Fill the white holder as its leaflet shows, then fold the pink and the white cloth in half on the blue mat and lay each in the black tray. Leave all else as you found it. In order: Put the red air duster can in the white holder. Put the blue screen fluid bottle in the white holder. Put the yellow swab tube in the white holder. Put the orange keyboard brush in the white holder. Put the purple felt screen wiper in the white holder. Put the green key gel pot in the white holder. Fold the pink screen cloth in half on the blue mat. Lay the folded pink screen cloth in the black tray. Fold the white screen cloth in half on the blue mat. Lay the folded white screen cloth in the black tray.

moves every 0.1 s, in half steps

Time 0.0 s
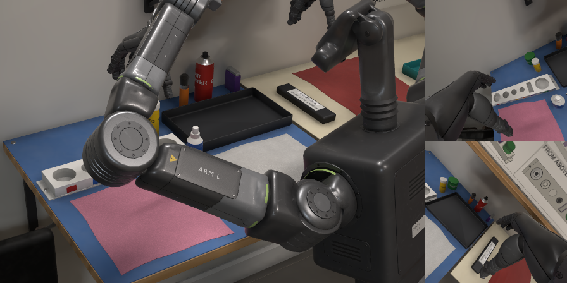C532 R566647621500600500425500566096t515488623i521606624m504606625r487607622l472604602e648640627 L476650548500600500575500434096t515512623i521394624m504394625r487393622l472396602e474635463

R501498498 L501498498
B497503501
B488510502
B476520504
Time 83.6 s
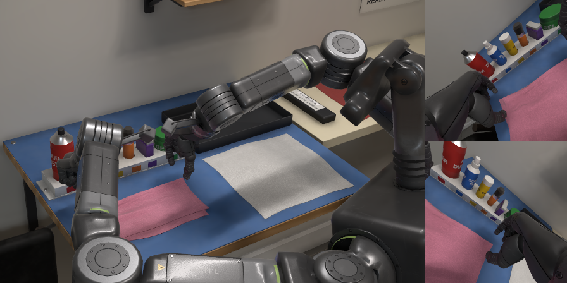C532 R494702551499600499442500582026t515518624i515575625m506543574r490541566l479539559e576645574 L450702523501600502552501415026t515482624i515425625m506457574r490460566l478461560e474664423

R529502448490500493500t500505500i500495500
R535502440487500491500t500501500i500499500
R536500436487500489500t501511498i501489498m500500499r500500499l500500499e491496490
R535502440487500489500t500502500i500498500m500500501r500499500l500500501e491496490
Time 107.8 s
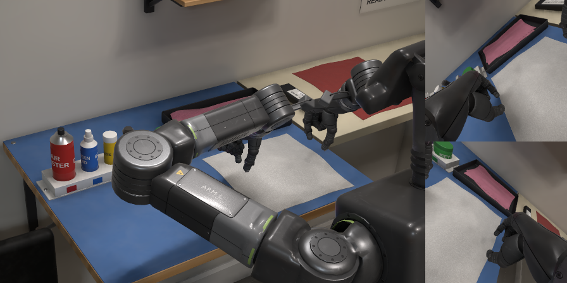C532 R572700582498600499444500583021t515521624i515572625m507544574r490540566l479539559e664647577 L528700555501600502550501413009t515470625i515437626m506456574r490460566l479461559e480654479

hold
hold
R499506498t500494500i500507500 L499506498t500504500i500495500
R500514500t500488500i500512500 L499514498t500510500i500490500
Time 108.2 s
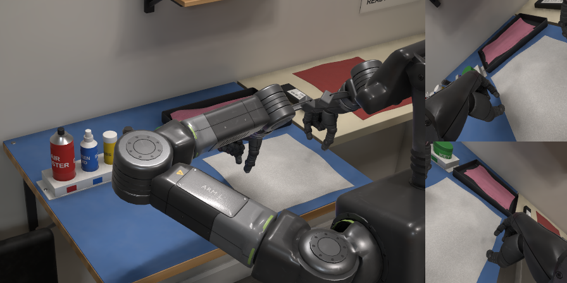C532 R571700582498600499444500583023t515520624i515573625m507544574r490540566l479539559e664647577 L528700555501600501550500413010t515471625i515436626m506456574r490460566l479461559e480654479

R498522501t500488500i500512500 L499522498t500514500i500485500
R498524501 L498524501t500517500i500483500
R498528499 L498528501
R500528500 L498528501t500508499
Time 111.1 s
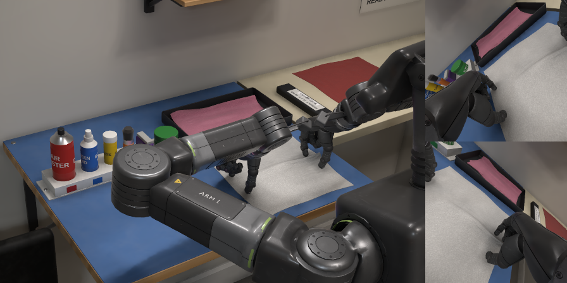C532 R571712582498600499444500583025t515518624i515574626m507544574r490540566l479539559e663653579 L528712555502600501550500413032t515482625i515415626m506456574r490460566l479461559e480661480

Rt500504500i500491499 Lt500496500
Rt500504500i500492499 L499500498
R501502498t500505500i500494500 Lt500496500
R501502498t500505500i500495500 L499500498t500495500
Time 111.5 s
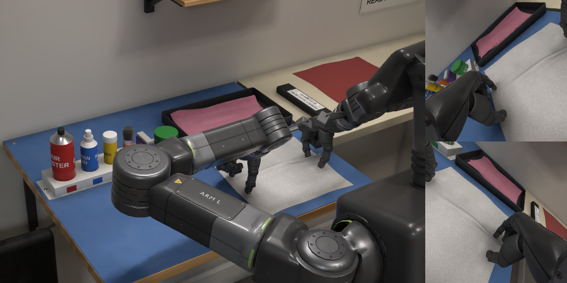C532 R571712582498600499444500583019t515521625i515566626m507544574r490540566l479539559e663653579 L528712555502600501550500413031t515481625i515415626m506456574r490460566l479461559e480661480

Rt500506500i501494500
R501502498t500506500i501493500
Rt500506499i500497499 L499500498500500500500t500494499
Rt500506500
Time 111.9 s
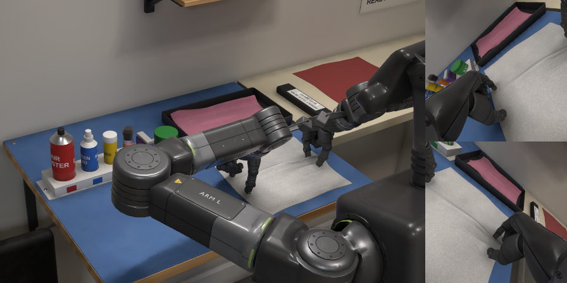C532 R571712582498600499444499583012t515527625i515564627m507544574r490540566l479539559e663653579 L528712555502600500550499413030t515480625i515415626m506456574r490460566l479461559e480661480

Rt500505500 Li500499500
Rt500505500
Rt500506500 Lt500498500
Rt500506500 Lt500498500
Rt500507499 Lt500498500
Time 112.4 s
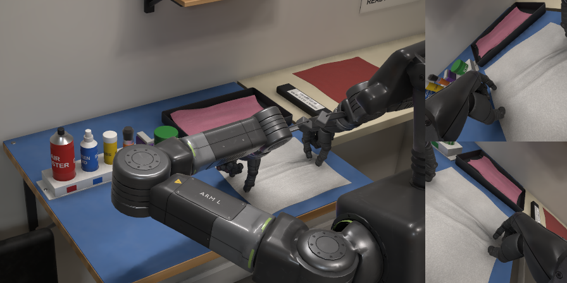C532 R571712582498600499444500583007t515531625i515563625m507544574r490540566l479539559e663653579 L528712555502600501550500413025t515475624i515414626m506456574r490460566l479461559e479661480

Rt501508498i501494499m500500499r500500499 Lt500497500
Rt501515495i502487496m500500497r500500497l500501498
Rt502520493i503483494l501500497 Lt500497500
Rm500500497r500500497l501501497 Lt500497500
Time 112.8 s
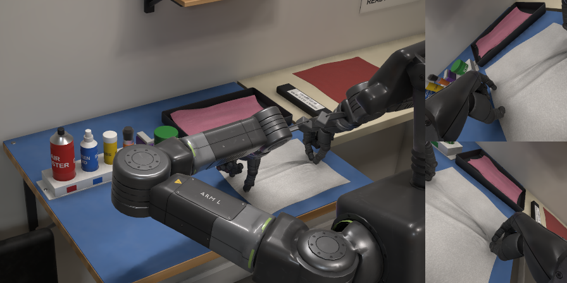C532 R571713582499600499444500583000t516542622i517552622m507544572r490540564l479539557e663653579 L528712555502600500550500413024t515474625i515414626m506456574r490460566l479461559e479662480

Rm500500497r500500497l501501498 Lt500496500
Rm500500497r500500497l500500498 Lt500495500
Ri501492497m500500497r500500497l500500498
Rm500500497r500500497l500500498 Lt500494499
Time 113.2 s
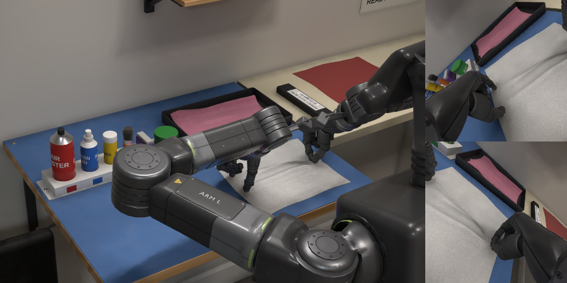C532 R571713582498600499444500583000t515543622i517553623m507544568r490540560l479540555e663653579 L528712555502600500550499413023t515473625i515414626m506456574r490460566l479461559e479661480

Rm500500497l500501498 Lt500494499
Rm500500497r500501498l500501498 Lt500496499i500503500
Rm500500497r500501498l500501498 Lt501490497i501510500m500501497r500500498l500500498
Lt502484495i501516499r500500497
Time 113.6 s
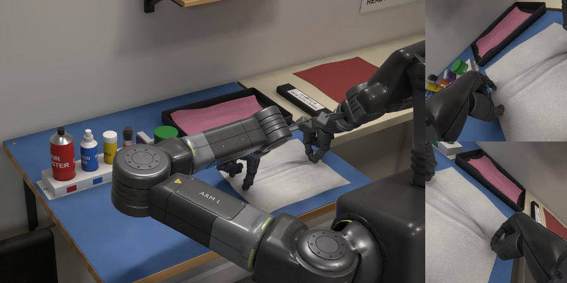C532 R571713582498600499444500583000t515543622i517553623m507544565r490541558l478541552e663653579 L528712555502600500550500413017t515468624i515416626m506456574r490460566l479461559e479661480

Rm500501498r499501499l500501499 Lt501485495i501517498m500500497r500500497l500500497
Lt501489497i501515498m500500497r500500497
Rr500501499 Lt500492498i501511498m500500497r500500497l501499498
Ri502491497r500502499 Lt499514505i499497502m500500504r500500503l500500503
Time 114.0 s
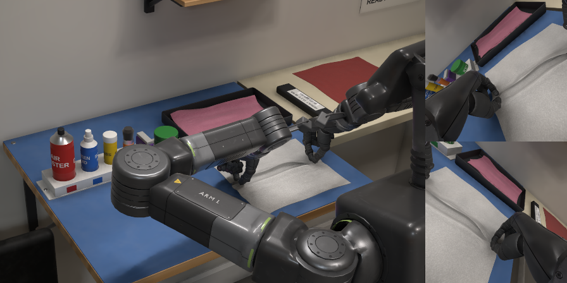C532 R571713582498600499444500583000t515543622i517553623m507545563r490542556l478542551e663653579 L528712555502600500550500413000t517452619i517434624m506457569r490460562l479460556e479662480

Lt498510505i498498502
Rt502510496 Lt499507504i499500502
Ri501490496 Lt499498501i499503501
Lt500496500i500505500
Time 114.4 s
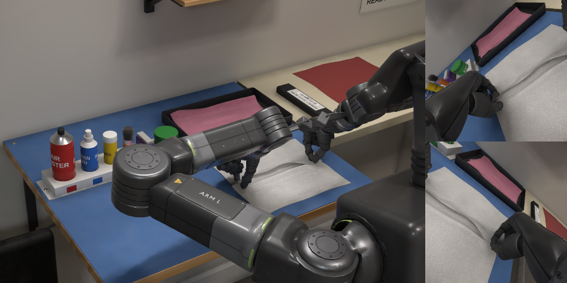C532 R571712582498600499444500583000t515543622i518552623m507545563r490543556l478542551e663653579 L528712555502600501550500413001t515462625i516435626m506457574r490460566l479461559e479661480

Lt500495500i500506500
Rt502511496 Lt500495500i500507500
Lt500495500i501508499
Lt500496500i501509499
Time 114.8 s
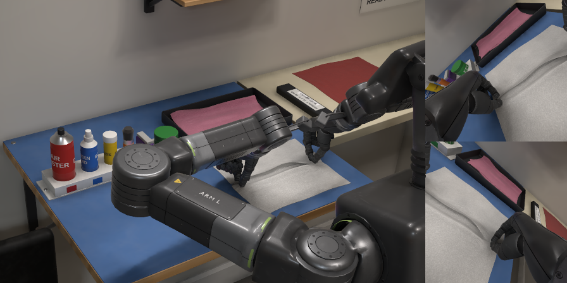C532 R571712582498600499444500583000t515543622i517552623m507545563r490543556l478542551e663653579 L528712555502600501550500413000t515457625i515439627m506456574r490460566l479461559e479661480

Lt500497499i501508498
Lt501490496i502516495m500500498r500500498l500500499
Lt502481493i504523492m500500497r500500497l501500497
Lt502480493i504524492m500500497
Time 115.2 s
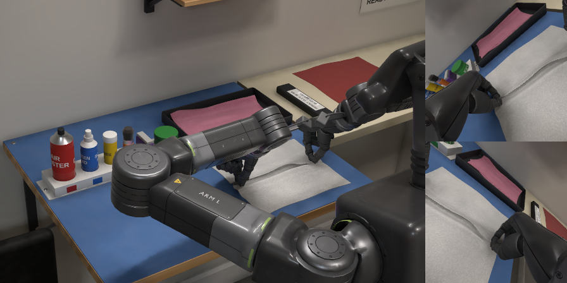C532 R571712582498600499444500583000t515543622i517552623m507545563r490543556l478542551e663653579 L527712555501600501550500413000t515455625i516441627m506456573r490460564l479461558e479661480

Lm500500497r500500497l501499497
Li503524491m500500497r500500497
Lt500480492m500500497l500500498
Lt500480492m500500497r500500497l500500498
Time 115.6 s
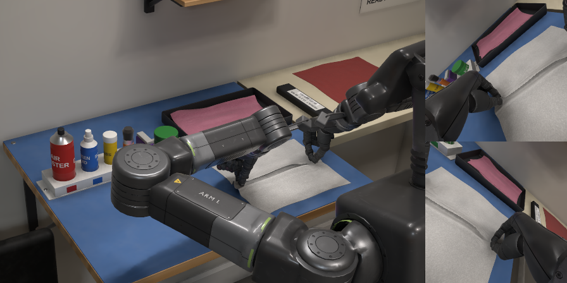C532 R571712582498600499444500583000t515543622i517552623m507545563r490543556l478542551e663653579 L527712555502600501550500413000t516454625i516442627m506456569r490460561l479460555e479661480

Li504524491m500500497l500500498
Lm500500497r500499497l500499498
Lm500500497l500499498
Lm500500497
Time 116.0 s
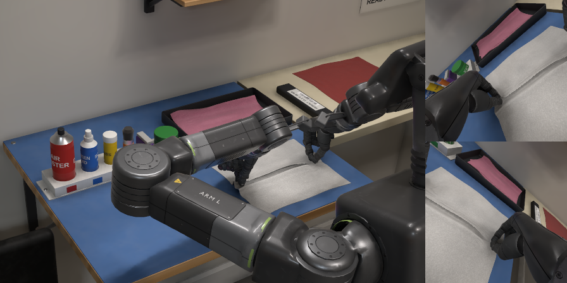C532 R571712582498600499444500583000t515543622i517552623m507545563r490543556l478542551e663653579 L528712555502600501550500413000t516454625i516442627m506456566r491459557l479459552e479661480

Lr499499499l500499499
Lm500499498
Lr499498499
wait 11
R501490498
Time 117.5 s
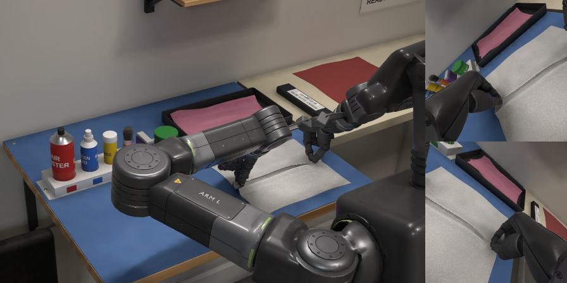C532 R571712582498600499444500583000t515543622i517552623m507545563r490543556l478542551e663653579 L527712555501600501550500413000t516454625i516442627m506455563r490457556l478458551e479661480

R501484498t502505498i501495498m500500502r500499501l501499501
R499478498t500492501i499508501m500499505r500498504l501498503
R499478498t500480502i498518502m499499507r500499506l501497506e497486497
R499482498t500479502i498519502m499499508r500498508l500499505 Le500496500
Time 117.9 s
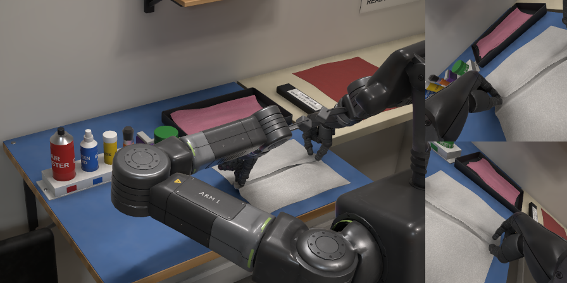C532 R571709582498600499444500583009t515530624i516565625m506544569r490541561l479539555e664651578 L527712555501600501550500413000t516454625i516442627m506455563r490457556l478458551e479661480

R499486498l500499503
Rm500499504l500500502
Rm500500502r500500502
Rl500500502 L501504498
hold
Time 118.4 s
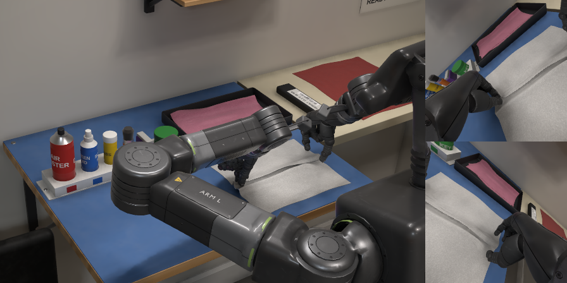C532 R571708582498600499444500583023t515520624i515573626m506543574r490540566l478539559e664650578 L527712555501600501550500413000t516454625i516442627m506455563r490457556l478458551e480660480

hold
hold
R499492498t500497500i500503500 L501498498t501484494i504520492m500500501
R499486498 L501492498t499502499i501505497m500499503r500501502l500501501
R499482498 L503488497t499517500i499487499m500503507r500502505l501501504
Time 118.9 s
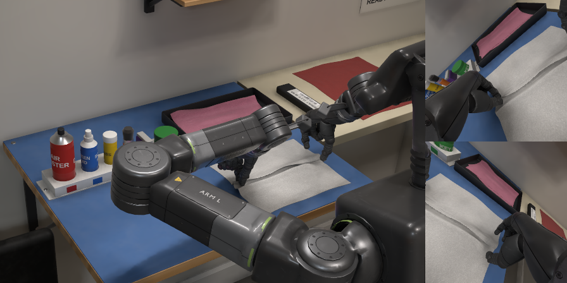C532 R571707582498600499444500583027t515518624i515576626m506544574r490540566l478539559e664650578 L527711555502600500550500413000t517456625i517442626m506455565r490458557l478459552e480660480

R501486498 L503484497t498527500i498482499m500500507r500502509l501502505
L503486495t499527499i498481499m500501504l500501503
R501500498 L503490495501498502500t499515499i499491499m500500502l500500502
R501506496502498499500 L502494493m500501504r500500502l500500502
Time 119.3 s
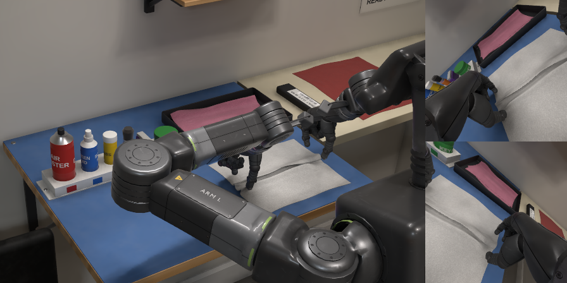C532 R571706582498600499444500583027t515517624i515576626m506544574r490540566l478539559e664649578 L528709555501600501550500414028t515483624i515423625m506456571r490460565l478460557e480659480

R501512496 L504496493502496501500
R501514496502496501500 L504500493l500500502
R501516496 L505502494t500499500
R503516495 L503506495500498500500l501500501
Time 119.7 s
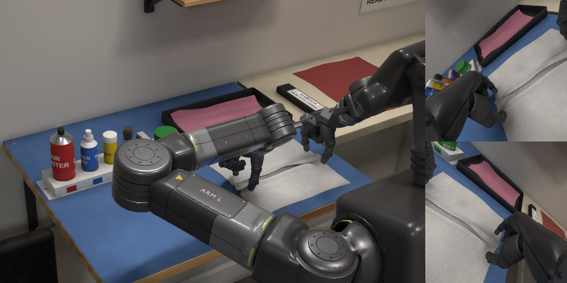C532 R571709582498600500442499582027t515517624i515576626m506544574r490540566l478539559e664651578 L529709554501600502552501414028t515483624i515423625m506457574r490460566l478460559e480659480

R501516498 L501508496l501501501
R501512498 L501510496
R499510498 L501510498
R499508498 L499508498
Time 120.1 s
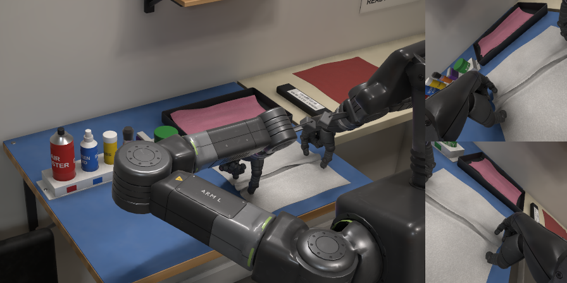C532 R572712581498600500442499582027t515517624i515576626m506544574r490540566l478539559e664652578 L529711553501600502552501415028t515483624i515423625m506457574r490460566l479461560e480660481

R499508498 L499506498
L499504498
hold
hold
R501500498t500506500i500494500 L501500498t500496500i500505500
